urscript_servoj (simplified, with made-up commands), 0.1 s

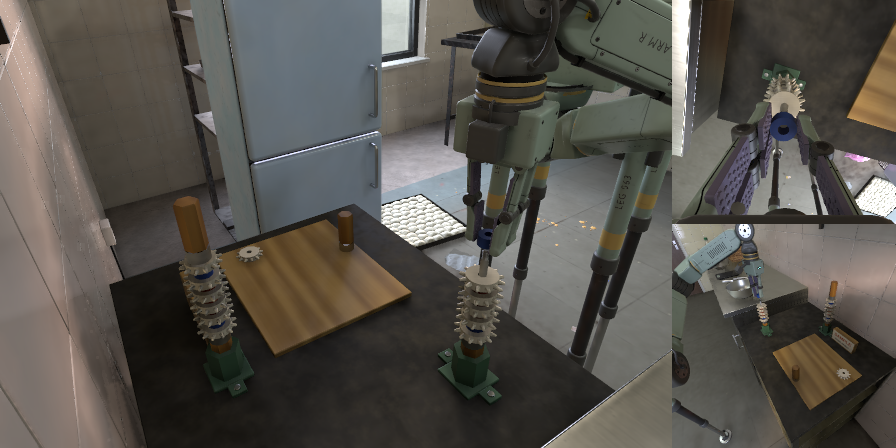R joints -66 110 66 90 68 113 143, 684 138 249, 0 0 -100, 7 -100 0, 23. Torso joints 585. Base. Camera 1101 343 525, -57 -64 -51, -73 69 -5
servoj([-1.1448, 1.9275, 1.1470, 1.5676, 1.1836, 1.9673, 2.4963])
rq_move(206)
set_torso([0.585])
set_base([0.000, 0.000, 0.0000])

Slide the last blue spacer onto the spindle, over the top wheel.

servoj([-1.1457, 1.9234, 1.1494, 1.5751, 1.1855, 1.9628, 2.4923])
rq_move(215)
set_base([0.000, 0.000, 0.0002])
